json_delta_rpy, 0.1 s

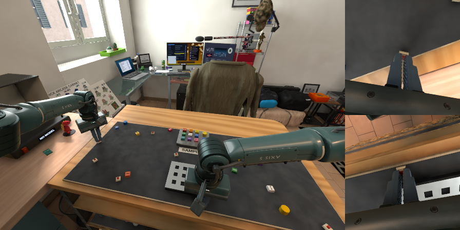R 344 -80 38, 0 -1 -100, 20 98 -1, 5. L 616 375 37, -1 1 -100, -70 72 1, 5. Base. Camera 119 3 491, 84 3 -53, 3 -100 0

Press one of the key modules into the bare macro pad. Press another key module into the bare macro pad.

{"right": {"position": {"x": 6.9, "y": 6.2, "z": 13.0}, "grip": 0.00}, "left": {"position": {"x": 0.1, "y": -0.1, "z": 12.1}, "grip": 0.00}}
